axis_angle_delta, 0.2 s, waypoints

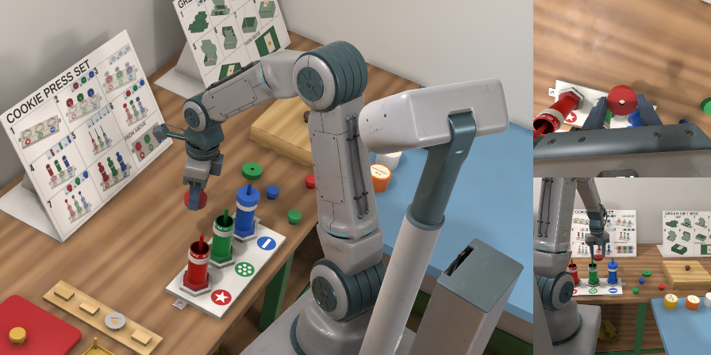R 470 -67 124, 0 0 -100, 50 -87 0, 48. Base. Camera -344 1019 1367, 39 -65 -65, -78 -61 13

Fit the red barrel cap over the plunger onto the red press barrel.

position: -2.2 2.4 2.7; rotation: 0.00 0.00 1.00 23.5; gripper: 4.2
base: 0.0 0.0 0.0
